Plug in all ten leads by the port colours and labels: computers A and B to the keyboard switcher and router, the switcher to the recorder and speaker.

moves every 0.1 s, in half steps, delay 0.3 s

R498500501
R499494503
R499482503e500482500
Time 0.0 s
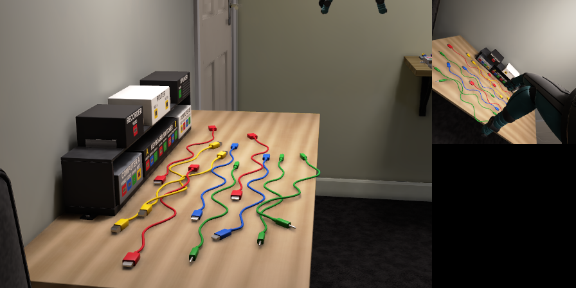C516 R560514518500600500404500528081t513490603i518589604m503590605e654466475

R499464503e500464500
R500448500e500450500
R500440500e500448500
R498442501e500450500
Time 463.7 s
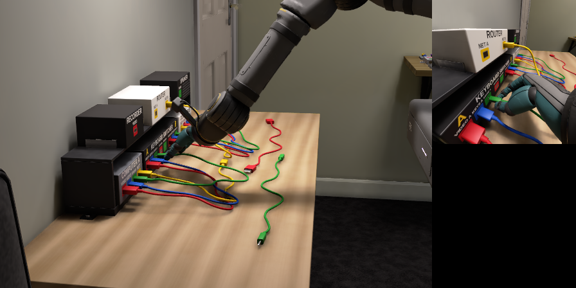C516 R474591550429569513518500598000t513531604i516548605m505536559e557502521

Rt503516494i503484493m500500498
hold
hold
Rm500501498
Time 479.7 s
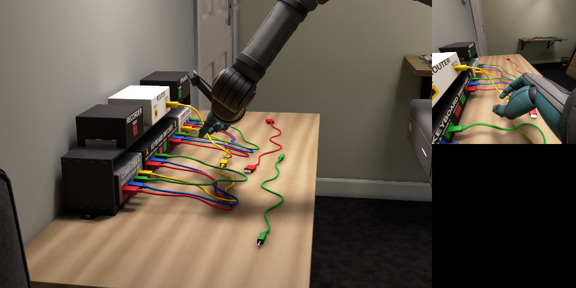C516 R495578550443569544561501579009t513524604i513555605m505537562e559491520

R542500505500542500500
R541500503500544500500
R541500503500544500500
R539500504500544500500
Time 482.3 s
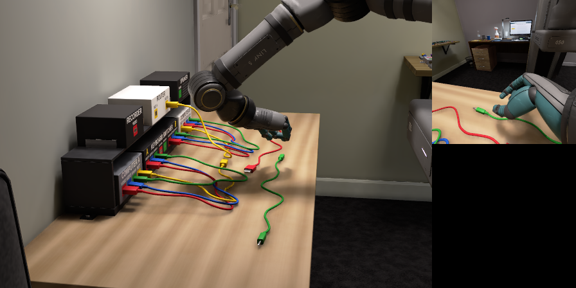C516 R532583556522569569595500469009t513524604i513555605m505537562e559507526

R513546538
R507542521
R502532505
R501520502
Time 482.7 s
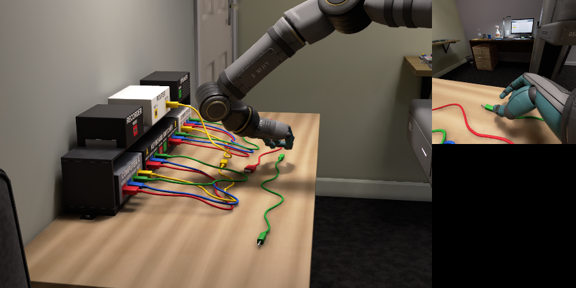C516 R534591565522569569595500469009t513524604i513555605m505537562e560513527

R500510500
hold
hold
Rt499502500i500498500
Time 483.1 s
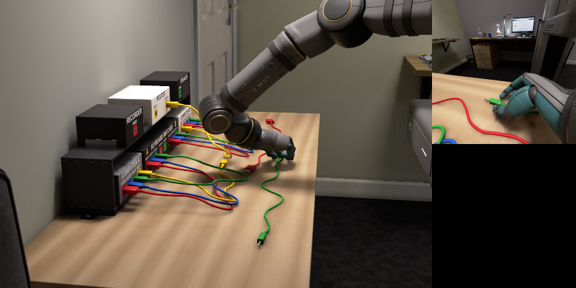C516 R535597568522569569595500469009t513524604i513555605m505537562e559519527

R498502501t499504500i500496500
hold
Rt499505500i500494500
Rt499504500i500494500
Rt499504500i500494500
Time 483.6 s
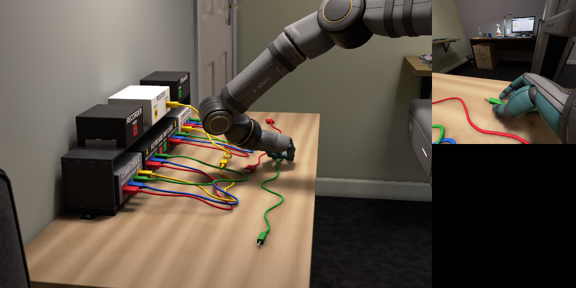C516 R535597568522569569595500469007t514526604i513553606m505537562e559519527

Rt499505500i500492499
Rt499501500
Rt500506498i501491497m500500499
Rt501512495i503485494m500500497
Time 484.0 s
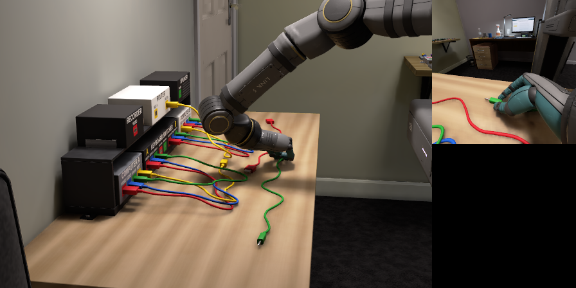C516 R535597568522569569595500469001t513529605i513550607m505537562e559519527

Rt501517493i503482492
Rm500500497
Rm500500497
Ri496483492
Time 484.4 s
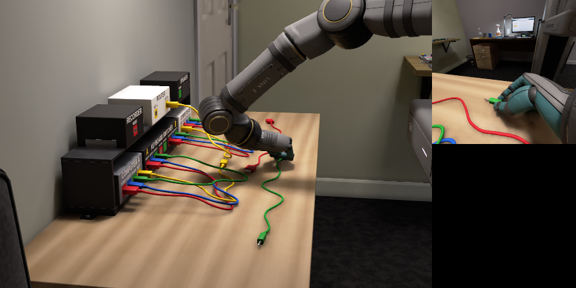C516 R535597568522569569595500469000t514530605i514547606m505537561e559519527

Rt502516494m500500497
hold
Rt503517494i502483493m500500497
R500502500
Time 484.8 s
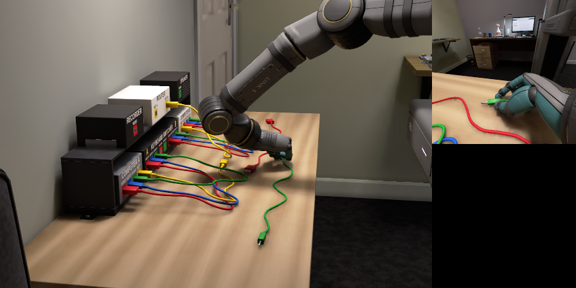C516 R535597568522569569595500469000t513531604i518547606m505537557e559519527

Rt502510497i502490497m500500499
Rt500502499i500498499m500500501
Rt499500500i500501500
Rt499499500i499502500
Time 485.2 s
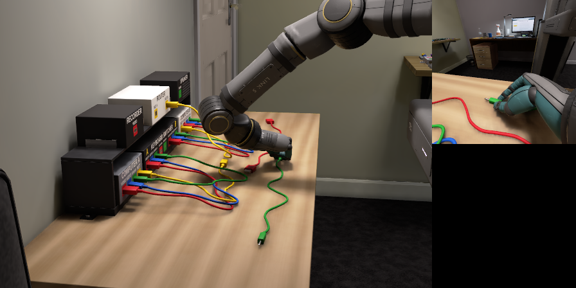C516 R535597568522569569595500469000t514530605i513546606m505537554e559519527

Rt500499500i500503500
Rt499498499i499504500
Rt499495499i499509500m500500502
Rt499494500i499510500
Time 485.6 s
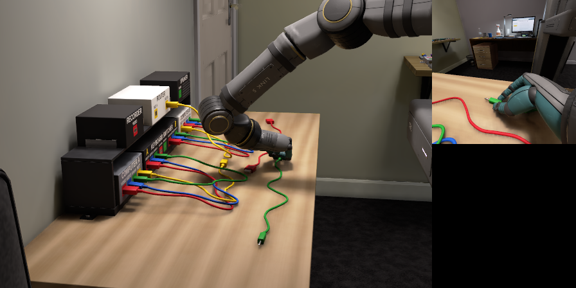C516 R535597568522569569595500469002t514528605i513547606m505537555e559519527

Rt498494500i499510500
Ri499508500m500500502
R500500500t498498500m500500505
R500496500t499504499i500499500
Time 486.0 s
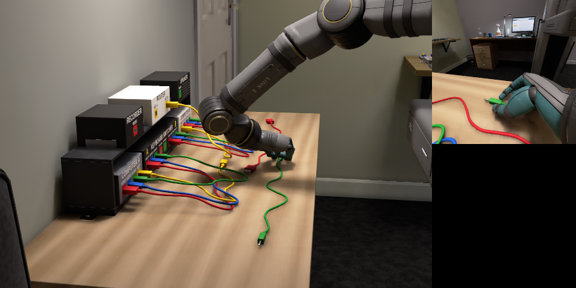C516 R535597568522569569595500469008t514524604i513553605m506537557e559519527

R500494500t500511498i501491499m500500501
Rt501515497i502486497m500500497
Rt501513496i502487496m500500497
R500504500t500508497i501492497m500500497
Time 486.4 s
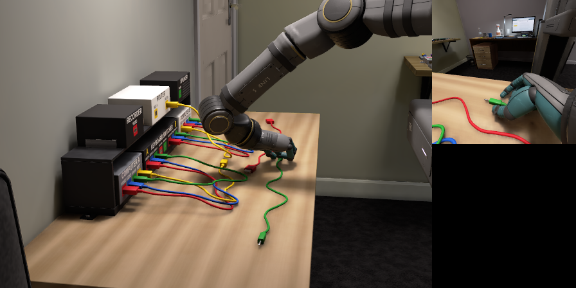C516 R535597568522569569595500470010t513524604i513556605m506537562e559519527

R498506501t500501500i500499500m500500497
hold
Rt500503500i500498500m500500497
R500502500t499505499i500495499
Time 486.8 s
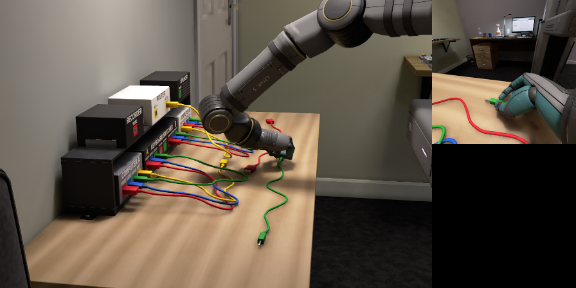C516 R535597568522569569595500469000t514532602i514549603m506537558e559519527

Rt500507498i501494498m500500498
Rt500508497i501492497m500501498
Rt500510496i501491496
hold
Rt500512496i502490496
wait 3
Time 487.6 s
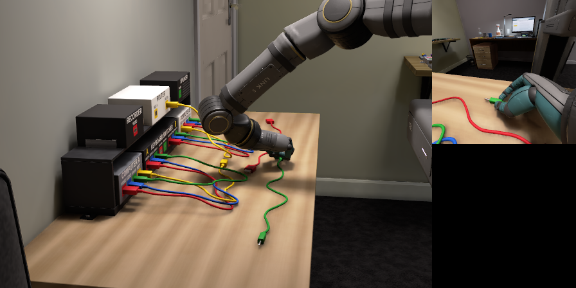C516 R535597568522569569595500469000t514532603i514549603m506538553e559519527

R500494500
R500486500t500512495i501488496
R501470502
R500454500500498500500t501507498i500493498
R497440493500490500500t501503499i500497499
R493436484500480500500t502503499
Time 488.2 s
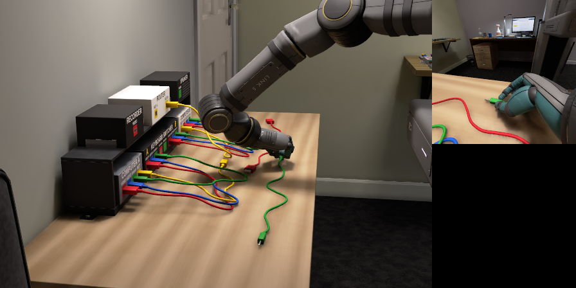C516 R535596568522569569595500470000t513532603i514549604m506538553e559519527

R487450475500468500500t500502500i500498500e509438505
R484468470499462498500t501504499i501496499
R482484466501458497500t499498502i499502502m499499509
R482492464502456499500t499499502i499501502
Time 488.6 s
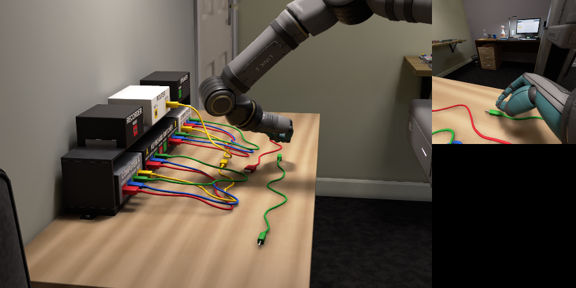C516 R534586566516569570597500478000t513535602i514546603m506538553e561508528

R482496464502456499500
R482498466500456500500t500502501i500497501m500500503
R482498471500460500500t500503500i500495500
R489498481500474500500i501496499
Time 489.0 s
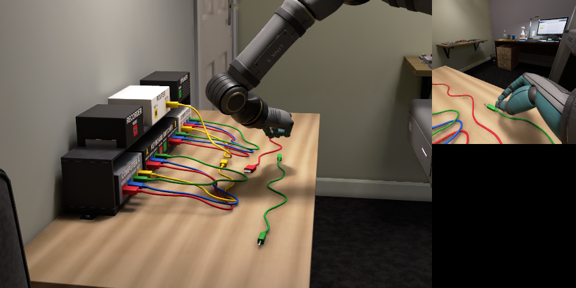C516 R530583560497569573600500504000t513534604i513547605m505536561e562500527

Rt501511497i502489496m500500499
Rt501513495i502487495m500500497
Rt501505498i501495498
R500496500t501503499i501497499
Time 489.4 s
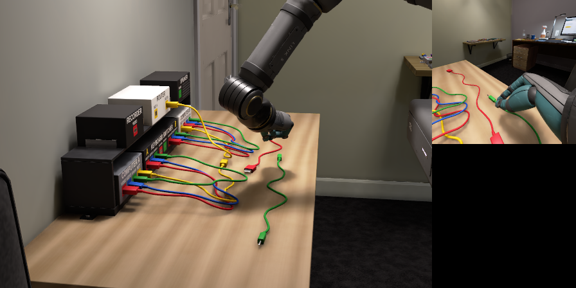C516 R527582555482569570597500526000t512535605i514544606m505536562e562495525

R500490500t501497500i500502500m500500501
R502484499500504500500t500491500i499509500m500500502
R506478499500512500500t500488500i499511500m500500503
R511480500500520500500i499509500
R515486500498528501500
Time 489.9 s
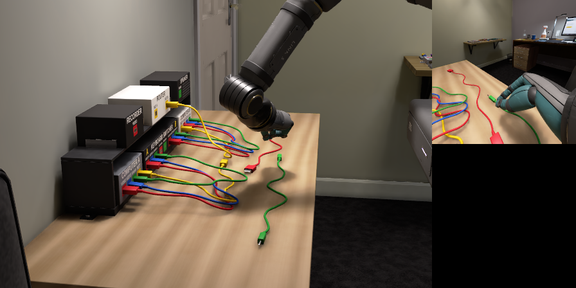C516 R527582555481569570597500526000t512535605i514545606m505536560e562494525

R517496499498534501500t500498500
R517500499498538501500
R517506499500536500500
R514514498500530500500
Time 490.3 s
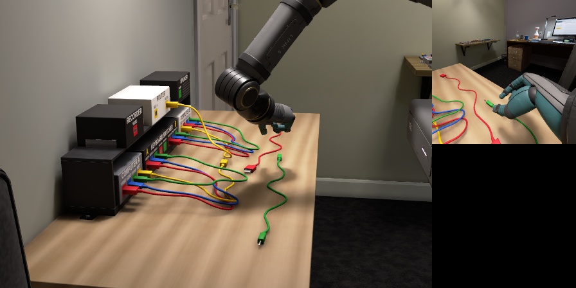C516 R529579555487569572598500518008t512525605i513554606m505536562e562493525

R511520500500522500500
R504518500
R503514501
hold
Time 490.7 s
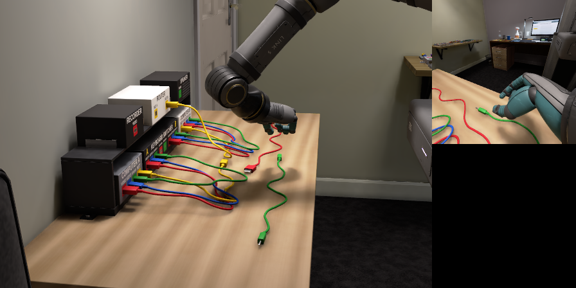C516 R532579555503569572600500495010t512524605i513555606m505536563e562497526

hold
hold
R501506508
R501512517
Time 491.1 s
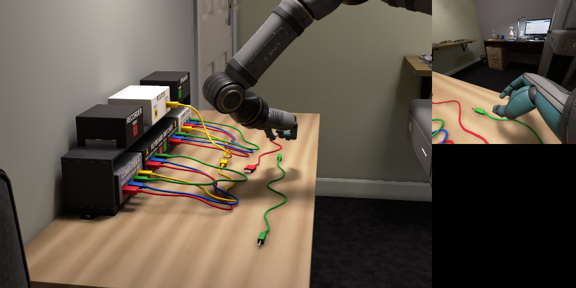C516 R533582554508569572599500488010t512524605i513555606m505536563e561499526

R503526536
R504538549
R506546557
R507550554
